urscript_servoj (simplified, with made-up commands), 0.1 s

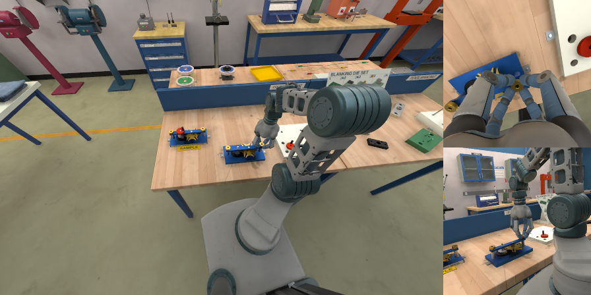R joints 56 -48 -4 132 0 51 157, 416 -176 82, 0 0 -100, -97 -26 0, 20, tips 0 -19 158, 20 0 157, 0 20 157, -19 0 157. Torso joints 579. Base. Camera 12 145 682, 58 -15 -80, -25 -97 0
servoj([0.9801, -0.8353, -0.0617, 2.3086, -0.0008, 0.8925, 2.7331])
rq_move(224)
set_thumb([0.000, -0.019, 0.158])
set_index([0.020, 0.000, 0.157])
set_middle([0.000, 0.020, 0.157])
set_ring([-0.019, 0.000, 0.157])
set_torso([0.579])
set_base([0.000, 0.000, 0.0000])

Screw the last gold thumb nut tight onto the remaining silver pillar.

servoj([0.9632, -0.8128, -0.0675, 2.3151, 0.0005, 0.8933, 2.8315])
rq_move(247)
set_thumb([0.000, -0.007, 0.152])
set_index([0.004, 0.000, 0.150])
set_middle([0.000, 0.004, 0.150])
set_ring([-0.005, 0.000, 0.150])
set_base([0.000, 0.000, 0.0002])
